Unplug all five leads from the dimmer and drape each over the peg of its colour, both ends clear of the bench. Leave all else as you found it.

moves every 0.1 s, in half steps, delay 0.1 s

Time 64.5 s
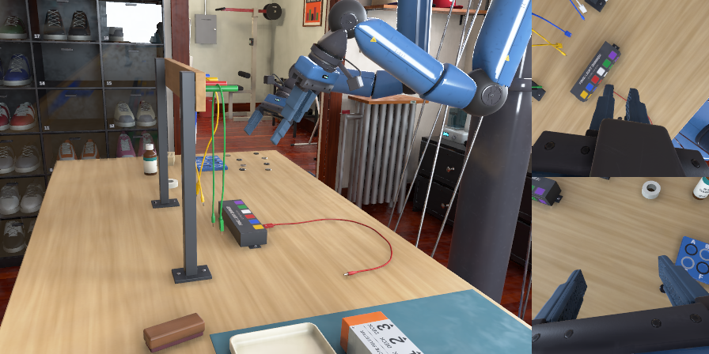C517 R495577582450575456426489566094e604531596 L514550503457588518568519571019e612531494

L573574484507490495500
L572574486507490495503
L572576486507490495500
L573576484507492495500
L573574484507492495500
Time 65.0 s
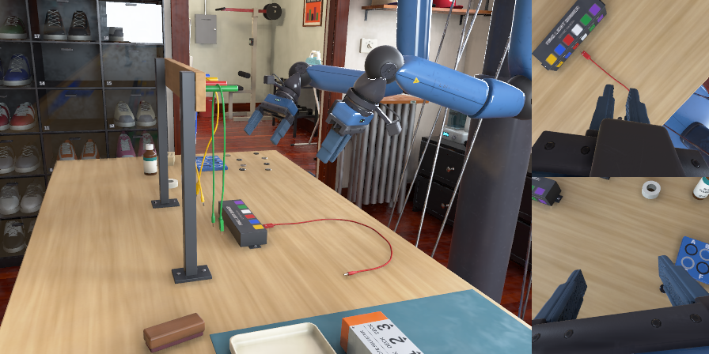C517 R495577582450575456426489566094e604531596 L536574498459589522561509579019e640531497

L571574485506490497500
L569572484506490497500
L565566487506492494500
L549550491505494496500
L532534493503496499500
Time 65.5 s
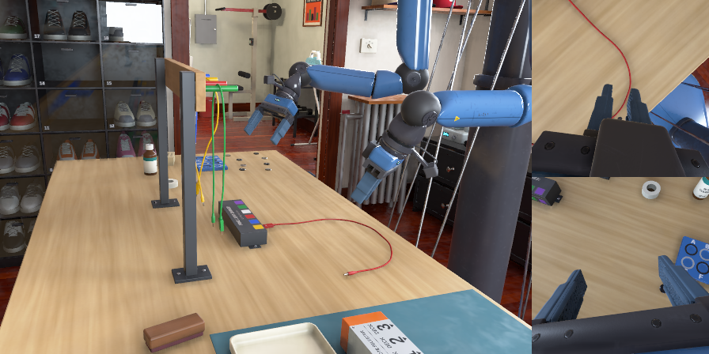C517 R495577582450575456426489566094e604531596 L554593494461589524554501584022e653528503

L516516496501498498500
L505504499
hold
hold
L498512499
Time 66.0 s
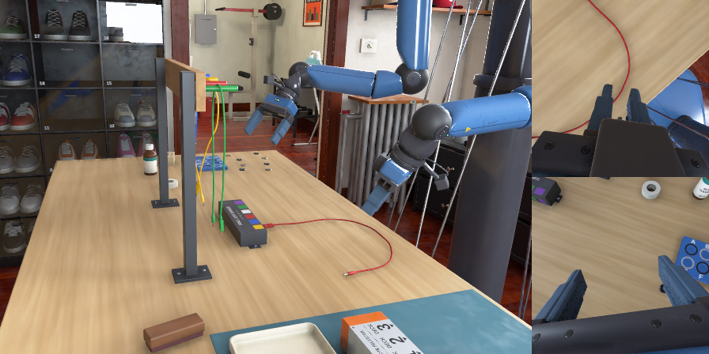C517 R495577582450575456426489566094e604531596 L557596493461589525553500585022e654527504

L498524499
L500528500
L500528500
L501526498
L501520498
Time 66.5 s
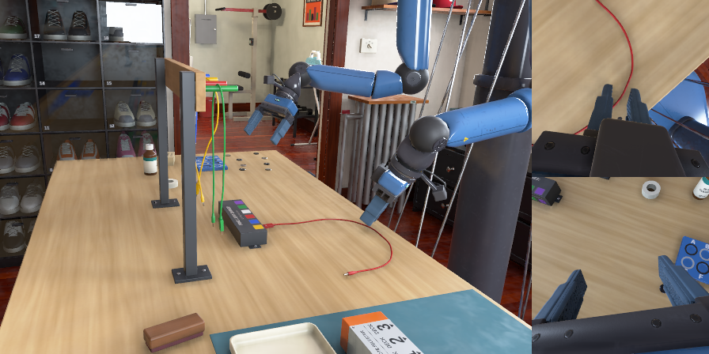C517 R495577582450575456426489566094e604531596 L557603493461589525553500585022e653528504

L500514500
L500508500
hold
L500504500500500500478
hold
hold
